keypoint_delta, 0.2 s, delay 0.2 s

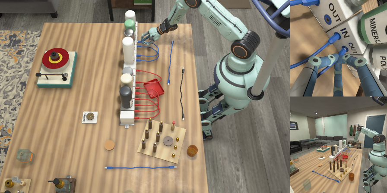R -23 1419 1278, -75 66 1, -32 -38 87, 0, tips 0 -7 145, 1 3 141, -10 4 144. Base. Camera 1469, 0 87 50, 100 0 0

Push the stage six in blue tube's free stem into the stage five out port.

R486501499497499499497499499t500513493i499497500m520490485 B500500500
